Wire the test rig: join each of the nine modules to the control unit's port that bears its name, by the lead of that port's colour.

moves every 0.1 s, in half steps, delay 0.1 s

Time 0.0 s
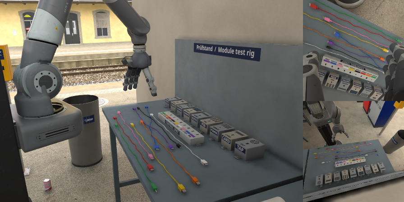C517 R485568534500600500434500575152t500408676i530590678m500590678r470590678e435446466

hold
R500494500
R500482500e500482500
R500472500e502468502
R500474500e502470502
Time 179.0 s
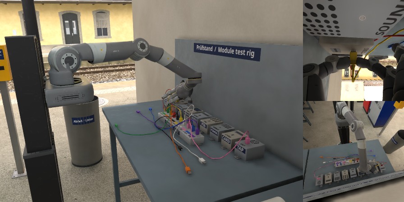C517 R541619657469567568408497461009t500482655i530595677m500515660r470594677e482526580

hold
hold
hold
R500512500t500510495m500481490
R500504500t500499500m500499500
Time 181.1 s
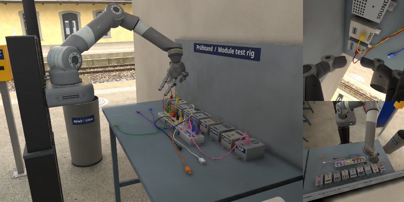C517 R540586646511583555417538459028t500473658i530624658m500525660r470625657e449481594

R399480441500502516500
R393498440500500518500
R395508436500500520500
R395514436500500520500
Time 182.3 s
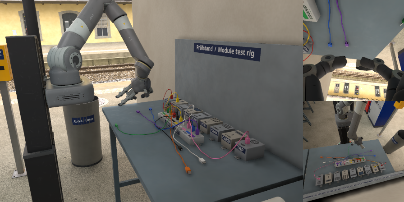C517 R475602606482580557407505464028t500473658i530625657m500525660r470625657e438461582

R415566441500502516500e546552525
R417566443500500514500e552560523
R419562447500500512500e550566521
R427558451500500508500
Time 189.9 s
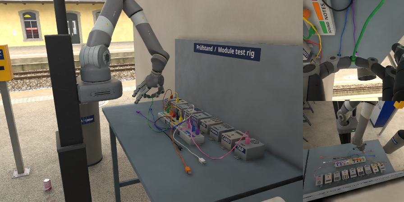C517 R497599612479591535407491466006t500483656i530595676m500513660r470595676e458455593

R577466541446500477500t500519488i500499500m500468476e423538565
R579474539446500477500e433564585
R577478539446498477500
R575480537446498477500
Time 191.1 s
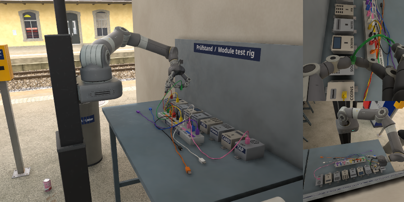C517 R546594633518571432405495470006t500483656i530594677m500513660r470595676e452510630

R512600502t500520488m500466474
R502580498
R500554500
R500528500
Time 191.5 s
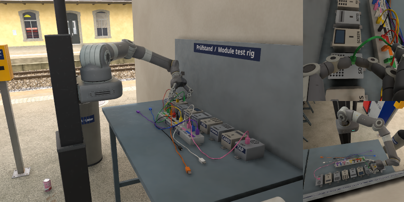C517 R549612633520567428405496470006t500484656i530594676m500513660r470595676e460528630

R500508500t500517490i500498501m500470479r500498501
Rt500514492i500493502m500474483r500493503
Rt500511495i500493503m500479488r500492503
Rt500509496i500497501m500482490r500496501
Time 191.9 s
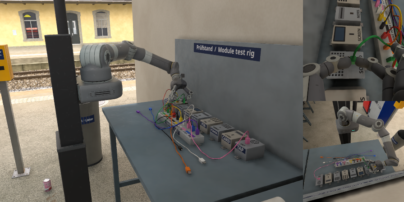C517 R549614633520567429405496469006t500483656i530591678m500513660r470591678e461530630

Ri500502500r500502499
hold
Ri500503499r500505499
R502502500
R502504500498498500500i500502499r500502499
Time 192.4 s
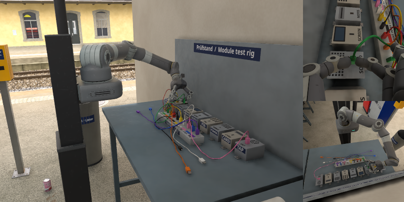C517 R549614634520567429405496469007t500483657i530592678m500513661r470592677e461530630

R500508500
R500508500
R500508498
R500508498
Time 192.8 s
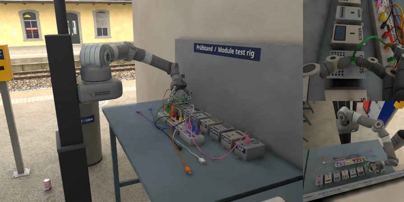C517 R550615634521566428405496469007t500483657i530594677m500513661r470593677e461532630

R500508500
R500508500
hold
Rt500511495m500480488r500501500
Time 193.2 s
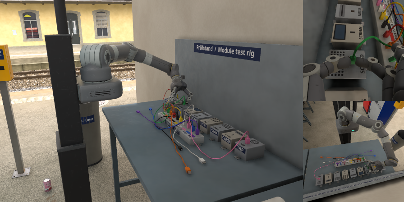C517 R550617634521566428405496469007t500483657i530594677m500513661r470594676e461533630

R500502500t500513493i500501499m500477485
Rt500515492m500474482
Rt500518490m500470478
Rt500520488m500467475
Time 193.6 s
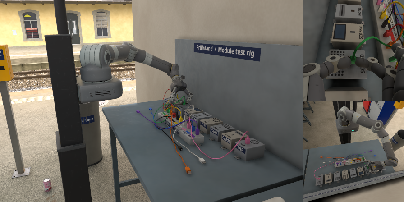C517 R550617634521566428405496469006t500483657i530594676m500513661r470595676e462533630

R498508500t500521487m500466473
R498514500
R500516500
R500518498
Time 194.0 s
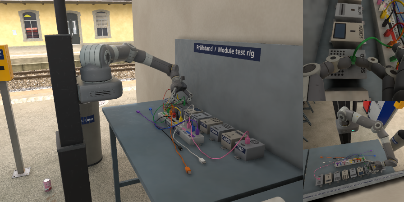C517 R550618634521566428405496469006t500484657i530595676m500513661r470595676e462534630

R500522498
R500522498
hold
hold
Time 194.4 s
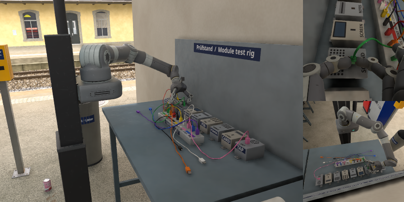C517 R550620634521566428405496468006t500484656i530595676m500513660r470595676e462535630

R500510498t500520488m500466475
R500502498t500512493i500509496m500477484r500509495
Rt500498500i500517491m500497495r500517491
R500502498t500489503i500522487m500511499r500522487
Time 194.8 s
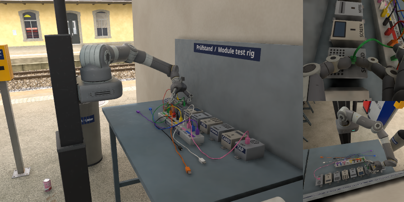C517 R550620634521567429405496469006t500484656i530599674m500513661r470599674e462535630

Rt500487503i500521485m500514500r500519487
R500498498t500488503i500520484m500514501r500514489
R498478506t500495500i500515486m500506501r500509492
R496454516502500498500t500499499i500506495m500501500
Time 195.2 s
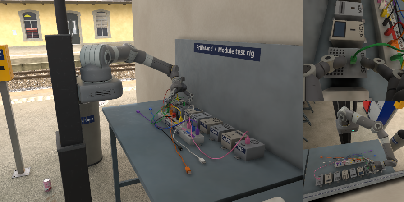C517 R550619634521567428405496469031t500472659i530625656m500526660r470621660e462535630

R492436528510500494500i500498502
R490428532518500488500m500499500
R490438522528500480500i500498502
R494452510538500477500
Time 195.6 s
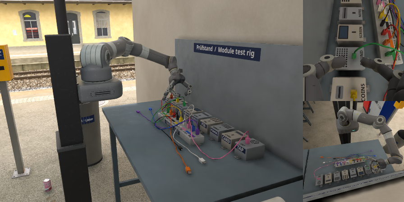C517 R548607639524571434405503469031t500472658i530627655m500526660r470624657e456525631

R496456502542500473500
R494454500544500473500
R480442508538500479500e418424483
R462428519530500486500e430422475
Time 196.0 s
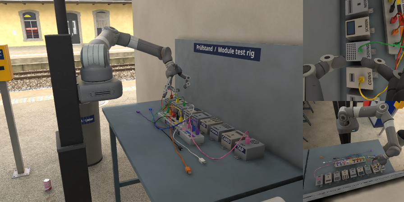C517 R547596641541582461409533475031t500472658i530625657m500526660r470624657e435508632

R440458525530500504500
R424504527536498525500
R426534523542496533500
R434542519544496535500
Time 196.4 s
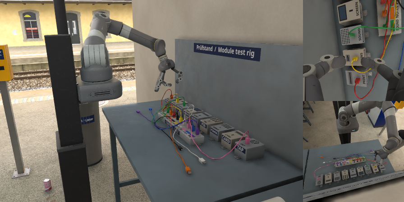C517 R533590648534593484407532484031t500472658i530625657m500526660r470624657e425490625

R438542517544496535500
R442542517546496535500
R442546515548496533500
R444546513548496531500
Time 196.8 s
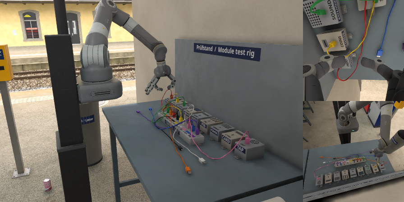C517 R518600652511598518401513489031t500472658i530625657m500526660r470624657e437472614

R444550515546496531500e604486467
R446552517546496529500e600514485
R444560519540496525500
R440568521530496516500
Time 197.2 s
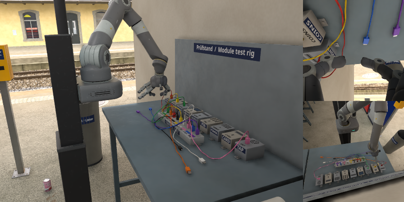C517 R505612656491587548401497488031t500472658i530625657m500526660r470624657e457468607

R444566519518498510500
R456552515
R474534508
hold
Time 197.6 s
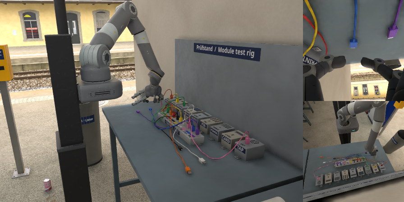C517 R494624660485581557401492486031t500472658i530625657m500526660r470624657e465477612

R500502500
hold
hold
R500518506502496500500
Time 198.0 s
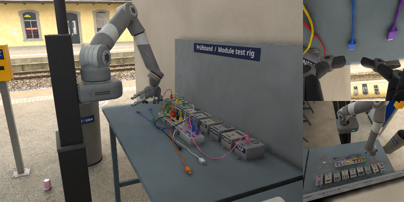C517 R494625660485581557401492486031t500472658i530625657m500526660r470624657e465478613

R498544516502492500500
R498552518e510552526
R498544512500498500500e504542522
R498530502
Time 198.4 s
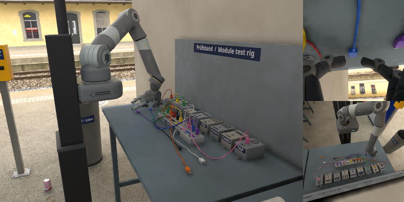C517 R493634663483580557402492483031t500472658i530625657m500526660r470624657e467486616

R500520500
R500516498
R500516500i500502498
R498518498
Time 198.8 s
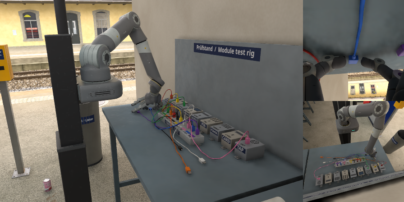C517 R493637664483580557402492482030t500473657i530626655m500526660r470624657e468490618

Rt500499502i500501499
Rt500498503
hold
Rt500497504i500496503m500499500
Rt500502503i500497503m500495500
hold
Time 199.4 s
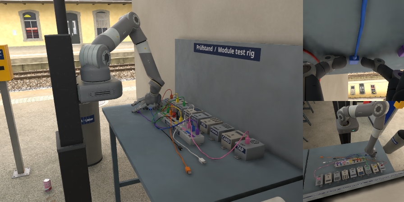C517 R493637664483580557402492482029t500474656i530627655m500525660r470624657e468490618

Rt500503502m500495500
Rm500495500
Rt500502502m500495500
Rt500497502m500495500
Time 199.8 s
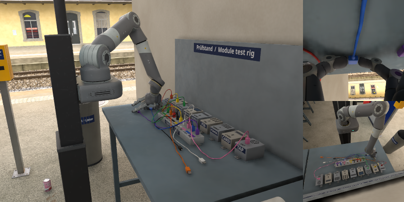C517 R494637664484580557402493483021t500476656i530627654m500519660r470624657e468490618

Rm500495500
Rt500503500i500496503m500492496r500498502
Rt500512496i500493506m500481488r500496504
Rt500520491i500492507m500471479r500493506
R496506498t500520490i500493506m500471478r500492506
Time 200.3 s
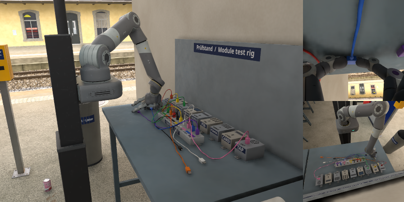C517 R494637664483580557402492482015t500476655i530627655m500514659r470623658e468490618

R496494498t500522490m500469478r500492506
R498470498i500493506r500492506
R500444500i500493506m500468477r500492505
R500448498t500519490i500492506m500469478r500492505
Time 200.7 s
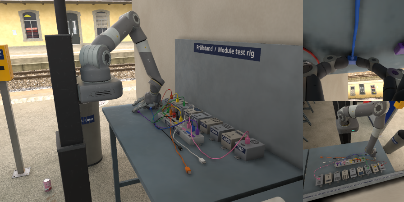C517 R493636664483581557402491482014t500477656i530622659m500515659r470615664e468488617

R500476500t500516492i500492506m500473482r500492505
Rt500512494i500492506m500478486r500492505
Rt500509496i500492505m500483490r500492505
Ri500492505r500491504
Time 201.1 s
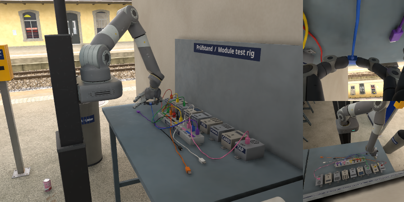C517 R493628664483580557402492483014t500478657i530612666m500515660r470604672e466482615

Ri500492505r500493504
R496486494498498500500i500492505r500495502
R488462486492498500500i500492504e472464486
R480434472484496502500e454436471
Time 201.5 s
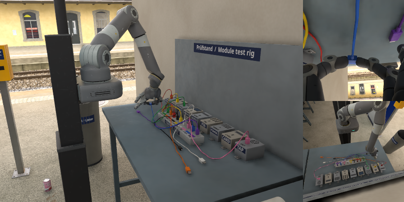C517 R493627663483581556402492482014t500477657i530603672m500515660r470596676e466481614

R473414456478494502500t500511495i500496502m500482489e445418455
R471410438472494502500t500513494i500496501m500479487e439412445
R471416416468492502500t500515492i500497501m500476484e437420441
R475428400466490500500t500517490m500473481e439436445
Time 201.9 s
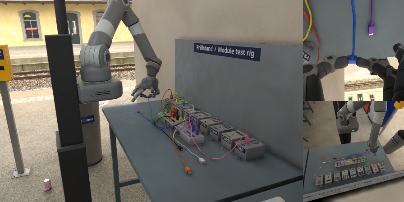C517 R487610653480588543403488480014t500477657i530596676m500515660r470594676e454464605

R478442392464490499500t500519489m500470478
R484452386462490499500t500521488m500467476
R492458382460488497500
R510464382460486495500
